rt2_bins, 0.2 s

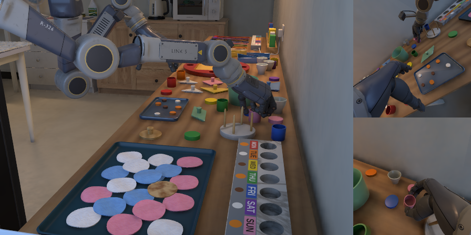R 640 230 33, 0 42 -91, 100 1 0, 34, tips 15 22 124, 23 71 125, 6 71 125, -10 40 66, -21 39 60. L 314 339 123, 0 0 -100, -100 0 0, 96, tips 15 12 123, 21 -106 124, 4 -106 125, -13 -107 122, -28 -104 102. Base. Camera 646 -797 384, -21 91 -35, 97 22 -1

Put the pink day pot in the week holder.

0 128 128 128 128 128 128 182 128 129 128 128 126 128 128 126 128 128 128 128 128 128 128 128 128 128 128 128 128 0 128 128 128 128 128 128 128 128 128 128 128 128 128 128 128 128 128 128
